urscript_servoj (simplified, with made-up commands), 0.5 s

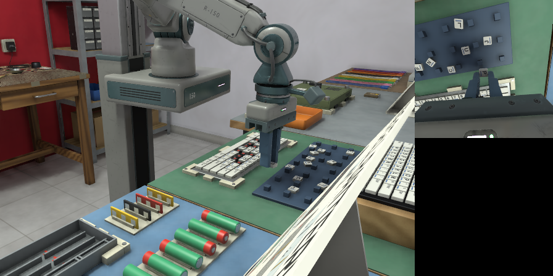R joints -105 -70 -117 91 -68 64 19, 513 -340 51, 1 0 -100, -22 -98 0, 16. Torso joints 524. Base. Camera 712 -972 324, -45 83 -33, 88 48 1
servoj([-1.8338, -1.2137, -2.0362, 1.5903, -1.1830, 1.1207, 0.3324])
rq_move(217)
set_torso([0.524])
set_base([0.000, 0.000, 0.0000])

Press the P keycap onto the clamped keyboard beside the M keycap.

servoj([-1.7071, -1.2367, -1.9552, 1.7569, -1.2795, 1.1412, -0.4896])
rq_move(220)
set_base([0.000, 0.000, -0.0001])
